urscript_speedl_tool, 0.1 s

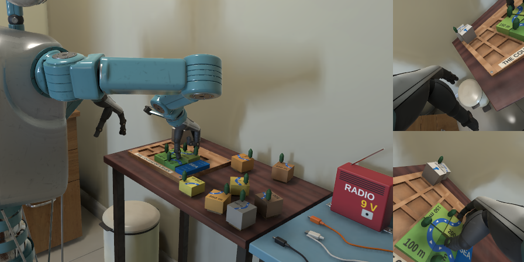R -5 511 1241, 2 100 -1, 73 -1 68, 38, tips 15 10 124, 15 83 126, 6 44 67. L -280 501 1368, -11 99 -13, -63 -17 -75, 96, tips 15 12 123, 21 -106 124, 4 -106 125. Base. Camera 559, 2 33 94, 100 -5 0

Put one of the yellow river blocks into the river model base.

speedl(in_tool([-0.001, 0.001, -0.055, 0.00, 0.00, 0.00]), a=5) # right
rq_move(153) # right
set_thumb([0.000, 0.000, 0.000]) # right
set_index([0.000, 0.000, 0.000]) # right
set_middle([0.000, -0.001, 0.021]) # right
speedl(in_tool([0.000, 0.000, 0.000, 0.00, 0.00, 0.00]), a=5) # left
rq_move(0) # left
set_thumb([0.000, 0.000, 0.000]) # left
set_index([0.000, 0.000, 0.000]) # left
set_middle([0.000, 0.000, 0.000]) # left
set_base([0.000, 0.000, 0.00])
